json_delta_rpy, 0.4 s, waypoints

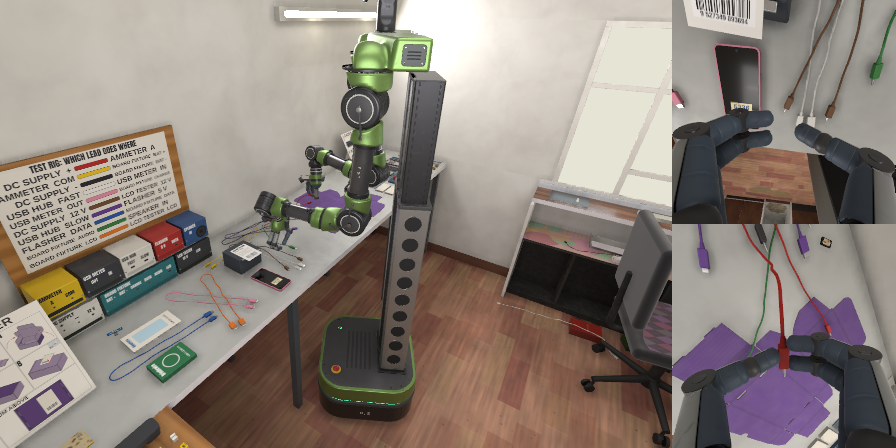R 332 -376 940, 23 -29 -93, 42 -83 37, 6, tips 0 -12 127, 12 11 130, -12 10 130. L 397 69 914, 0 4 -100, -45 -89 -4, 21, tips 0 19 130, 12 -19 130, -12 -19 131. Base. Camera 85 1298 1757, 6 -86 -50, -100 -8 2

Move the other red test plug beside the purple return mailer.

{"right": {"position": {"x": -47.4, "y": -33.9, "z": -90.0}, "rotation": {"roll": 4.7, "pitch": 8.3, "yaw": 5.7}, "grip": 0.00, "thumb": {"thumb_x": 0.0, "thumb_y": 5.5, "thumb_z": -2.9}, "index": {"index_x": 0.0, "index_y": -5.4, "index_z": -2.7}, "middle": {"middle_x": 0.0, "middle_y": -5.2, "middle_z": -2.6}}, "left": {"position": {"x": 0.5, "y": -0.2, "z": -0.2}, "rotation": {"roll": 0.1, "pitch": 0.0, "yaw": -0.7}, "grip": 0.17, "thumb": {"thumb_x": 0.0, "thumb_y": -0.1, "thumb_z": 0.1}, "index": {"index_x": 0.0, "index_y": 0.2, "index_z": -0.1}, "middle": {"middle_x": 0.0, "middle_y": 0.3, "middle_z": -0.1}}, "base": {"forward": 0.4, "left": -0.4, "turn_left": 0.1}}
